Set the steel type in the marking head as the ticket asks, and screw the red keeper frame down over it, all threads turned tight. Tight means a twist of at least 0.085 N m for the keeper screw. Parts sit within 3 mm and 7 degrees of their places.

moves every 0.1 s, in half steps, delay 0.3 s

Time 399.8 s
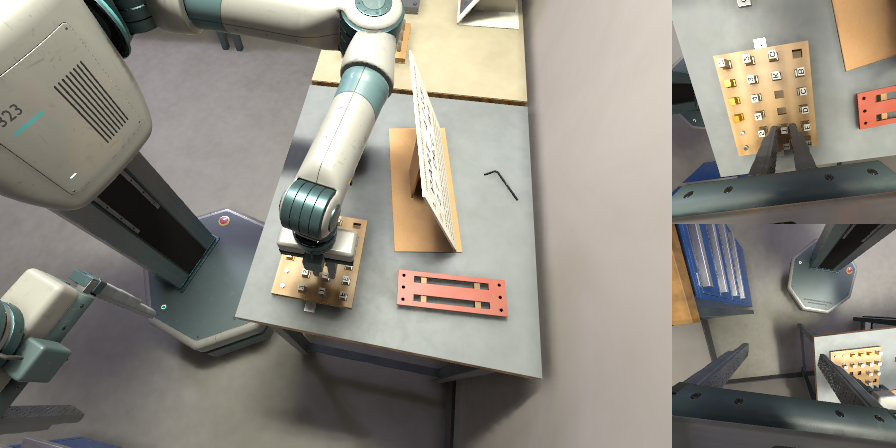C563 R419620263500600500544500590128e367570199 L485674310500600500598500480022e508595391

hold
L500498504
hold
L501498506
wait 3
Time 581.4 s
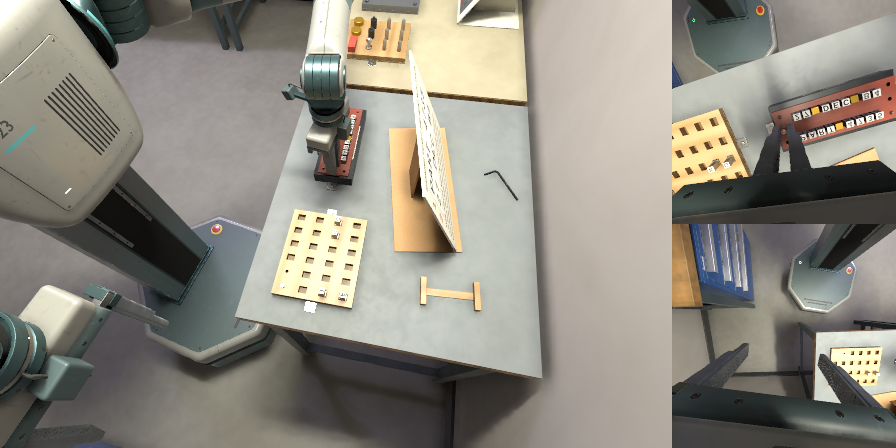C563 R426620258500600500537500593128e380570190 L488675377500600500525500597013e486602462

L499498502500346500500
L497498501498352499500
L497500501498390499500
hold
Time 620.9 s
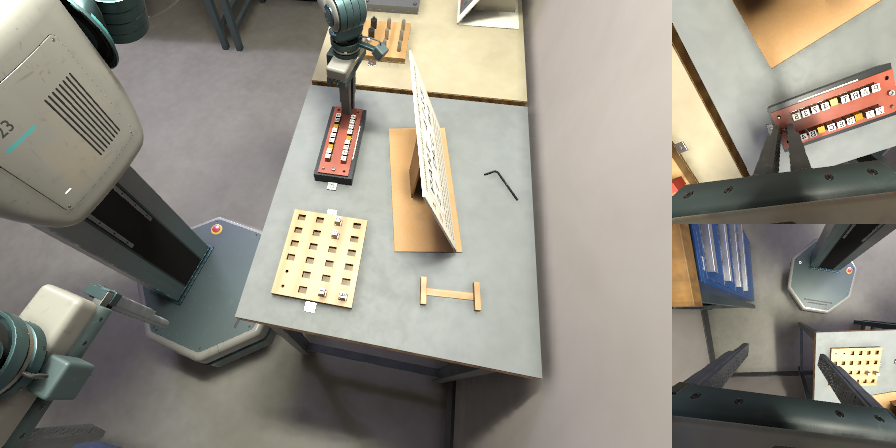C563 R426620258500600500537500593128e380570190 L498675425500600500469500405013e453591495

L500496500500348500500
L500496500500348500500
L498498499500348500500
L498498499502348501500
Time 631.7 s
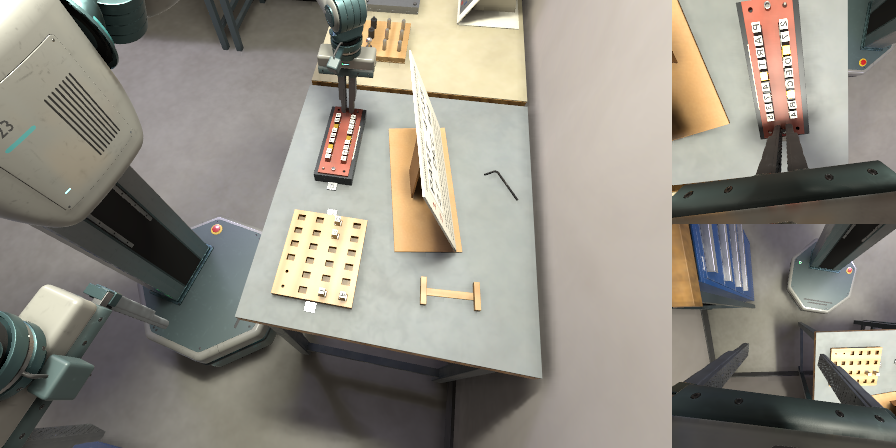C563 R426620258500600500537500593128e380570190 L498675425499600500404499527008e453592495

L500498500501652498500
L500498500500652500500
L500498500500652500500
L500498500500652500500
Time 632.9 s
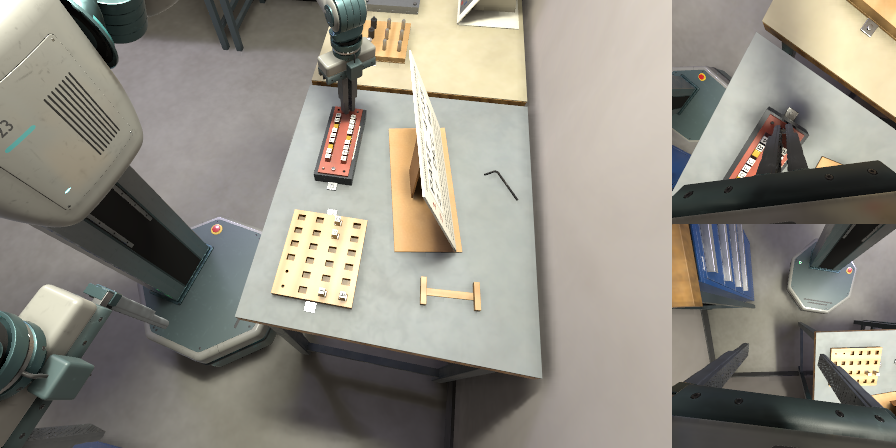C563 R426620258500600500537500593128e380570190 L498676425499600500591501541008e453592495

L498498499500652500500
L498498499501652498500
L498498499499652497500
L498498499498652499500
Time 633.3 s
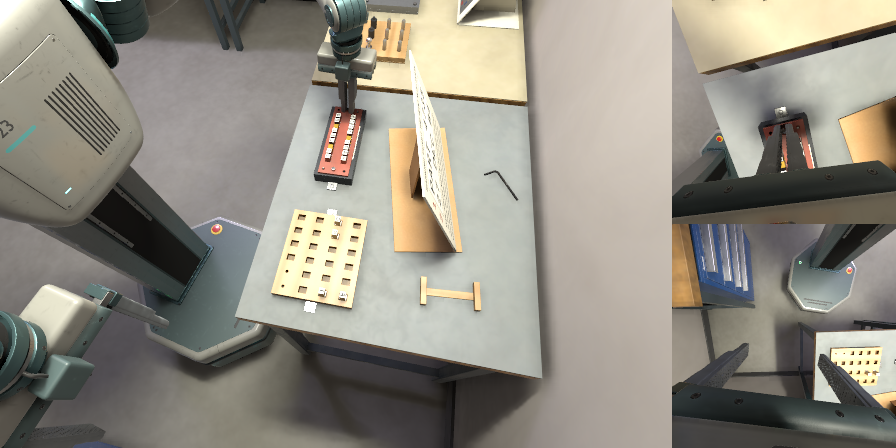C563 R426620258500600500537500593128e380570190 L498676425499600500592500461008e453591495

L498498499500652500500
L498498499500650500500
L498498499500650500500
L498498499500652500500
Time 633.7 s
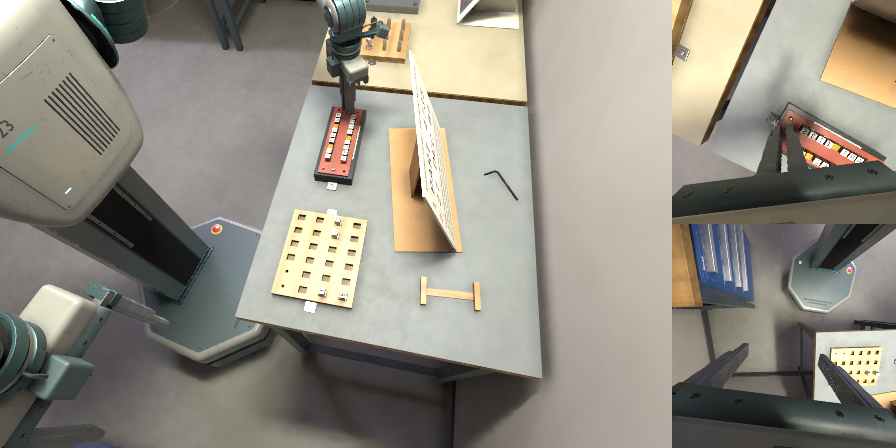C563 R426620258500600500537500593128e380570190 L498676425500600500535500406008e453591495

L498498499500644500500
L498498499500606500500
L498498499500562500500
hold
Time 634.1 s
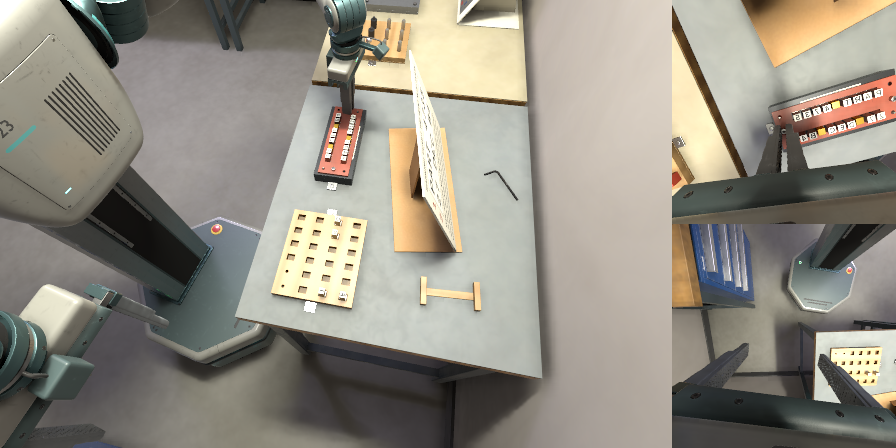C563 R426620258500600500537500593128e380570190 L498676425500600500456500410008e453591495

hold
hold
hold
L498498499500500500510
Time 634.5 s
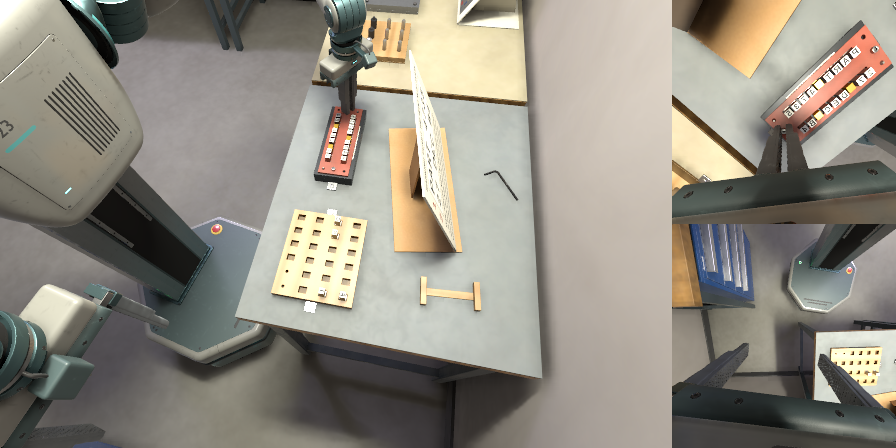C563 R426620258500600500537500593128e380570190 L498676425500600500427500432008e453592495

L498498499500500500505
hold
hold
L497498501500492500500e504490500
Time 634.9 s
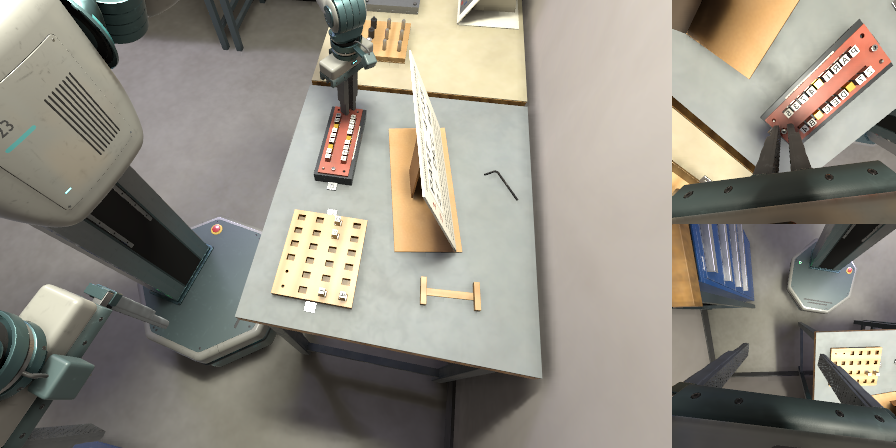C563 R426620258500600500537500593128e380570190 L498676425500600500426500432018e453592495

L497498501498454499500e501492498
L499498502498410499500
L497498501500376500500
L497498501500358500500
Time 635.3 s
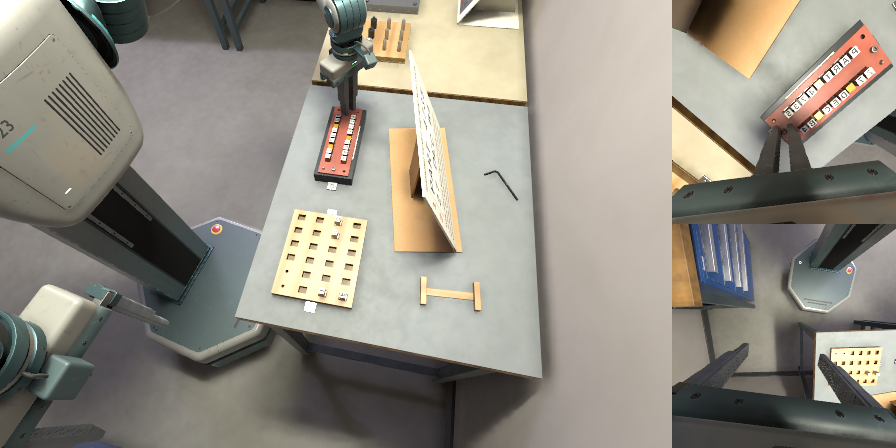C563 R426620258500600500537500593128e380570190 L498676425500600500428500431013e453591495

L498498499500352500500
L498498499500350500500
L498498499500348500500
L497498501500348500500
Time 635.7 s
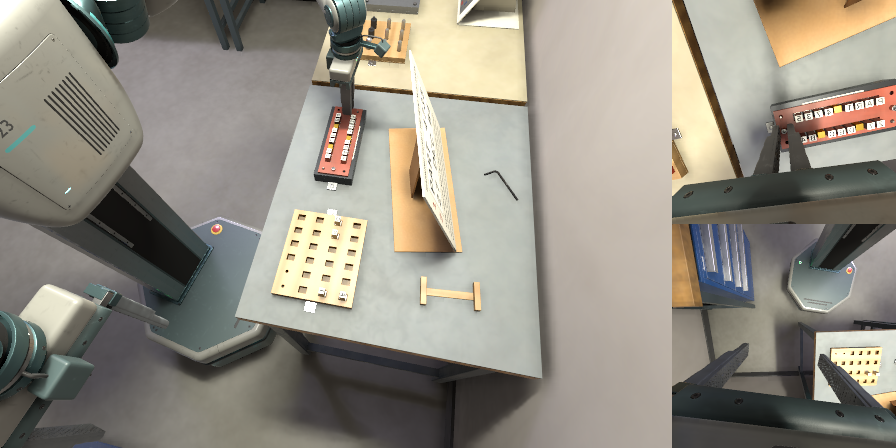C563 R426620258500600500537500593128e380570190 L498676425500600500483500401013e453591495

L498498499500348500500
L498498499500348500500
L498498499500348500500
L498498499500348500500
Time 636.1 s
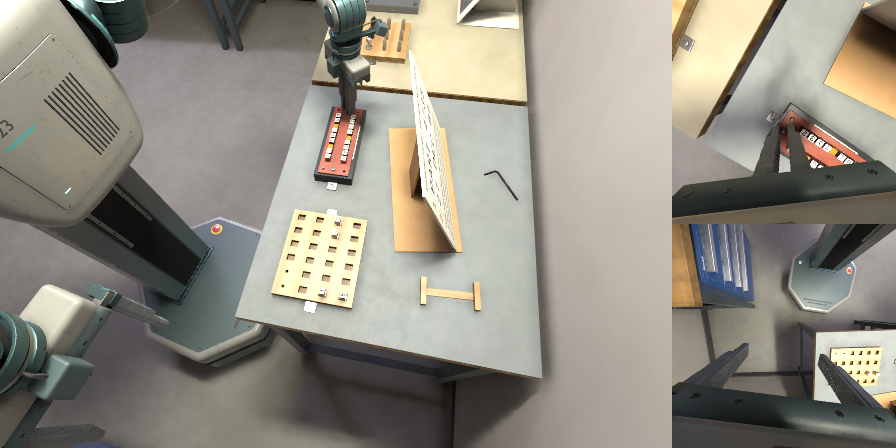C563 R426620258500600500537500593128e380570190 L498676425500600500560500420013e453591495

L497498501500348500500
L497498501500348500500e506494499
L497496501500348500500
L498496499500348500500
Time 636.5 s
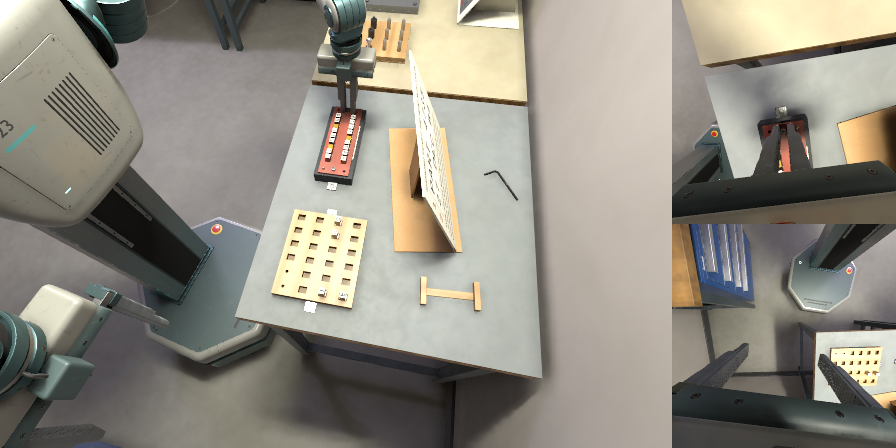C563 R426620258500600500537500593128e380570190 L498676425500600500599500490013e453592495

L498498499499348502500
L497498501499348502500
L497498501500348500500
L497498501500348500500
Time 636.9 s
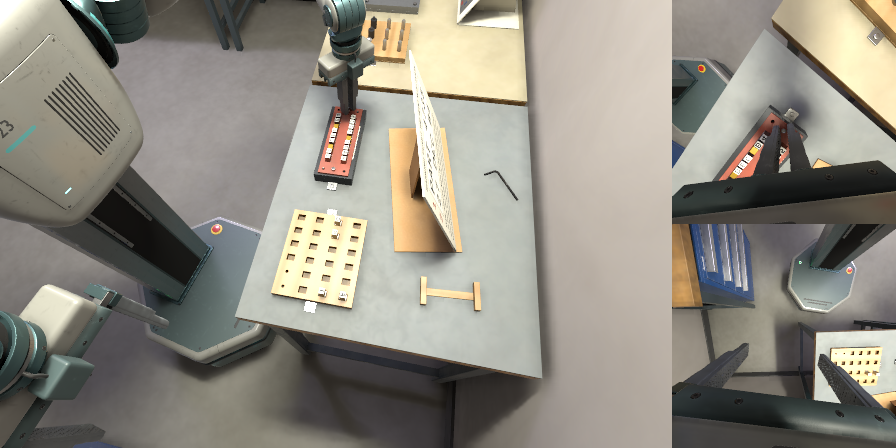C563 R426620258500600500537500593128e380570190 L498675425500600500576500566013e453591495

L498498499500348500500
L498498499500348500500
L498498499500348500500
L498498499500348500500
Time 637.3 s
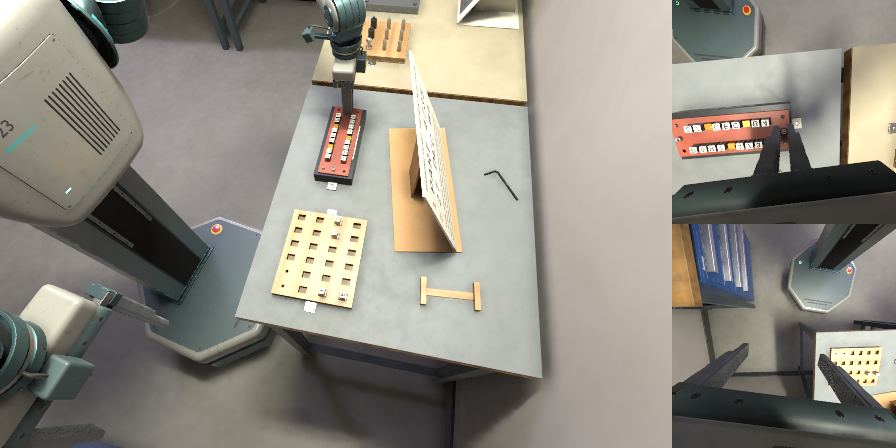C563 R426620258500600500537500593128e380570190 L498676425500600500504500600013e453591495

L498498499500348500500
L497498501500348500500
L497498501500348500500
L497498501500354500500
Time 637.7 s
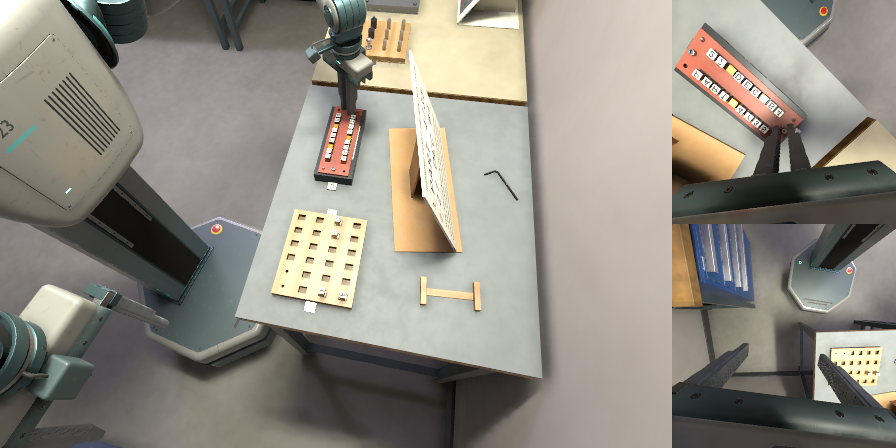C563 R426620258500600500537500593128e380570190 L498676425500600500429500571013e453592495

L497498501500392500500e503498499
hold
hold
L498498499500490500486
